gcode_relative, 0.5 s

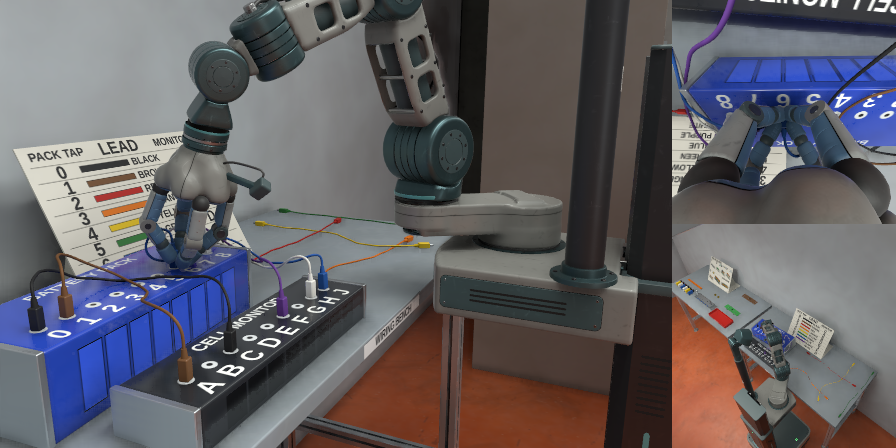R 449 415 127, 28 3 -96, 62 76 20, 5, tips 0 -7 156, 9 0 157, 0 17 155, -17 0 155. Base. Camera -119 1043 360, 45 -87 -23, -89 -46 -1

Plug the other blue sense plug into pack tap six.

G91 G1 X-0.3 Y-0.3 Z-3.8 A-0.1 B0.2 C0.0 S25.1
M100 (thumb) 0.0 -30.2 11.6
M100 (index) 39.2 0.0 19.6
M100 (middle) 0.0 28.9 17.4
M100 (ring) -27.8 0.0 16.6
